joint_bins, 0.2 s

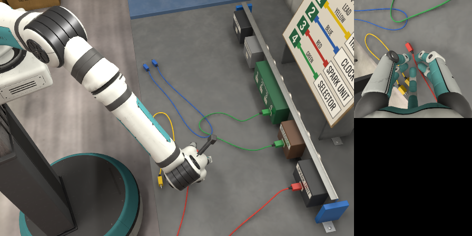R joints 61 65 74 -145 -63 -138, 453 -435 57, 33 47 -82, -47 -67 -57, 24, tips 0 -20 147, 19 -6 147, 12 16 147, -12 16 147, -19 -6 147. Torso joints 822. Base. Camera 231 -938 1016, 21 56 -80, 90 -43 -7

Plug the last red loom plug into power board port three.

121 125 137 133 137 125 39 128 128 128 128 128 128 128 128 128 128 128 128 128 128 128 128 128 128 128
